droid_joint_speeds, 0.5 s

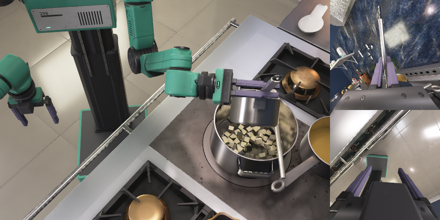R joints 70 51 -72 110 -101 97 -123, 376 -120 146, 0 0 -100, 0 -100 0, 80. L joints 21 -2 20 119 108 54 11, 494 497 371, 31 94 16, 88 -22 -42, 10. Torso joints 889. Camera 945 201 1012, -55 5 -83, 9 100 0

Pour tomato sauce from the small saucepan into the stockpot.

[0.00, 0.00, 0.00, 0.00, 0.00, 0.00, 0.00, 0.00, -0.05, -0.03, 0.05, 0.10, 0.02, -0.02, 0.13, 1.00, 0.000]
